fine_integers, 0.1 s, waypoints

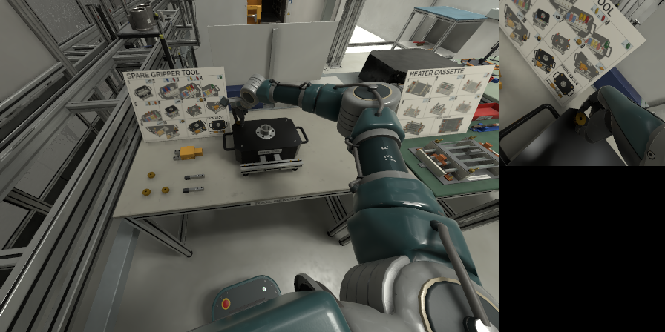R 724 -155 954, 1 1 -100, 98 20 1, 10, tips 8 29 124, 17 64 126, 6 45 69, -10 41 62, -21 40 55. Base. Head -17 52. Camera 127 -25 1422, 59 -18 -79, -29 -96 0
72384,-15476,95395,-19893,-24254,-224,993,824,2909,12400,1663,6352,12556,636,4453,6918,-1012,4143,6213,-2133,4033,5532,0,0,0,-2947,9083

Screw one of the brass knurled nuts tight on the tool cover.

72400,-15643,95481,-20150,-24213,-242,1149,1469,2593,12396,1504,6654,12559,635,4448,6833,-1025,4137,6139,-2167,4039,5438,84,-50,-6,-2944,9081
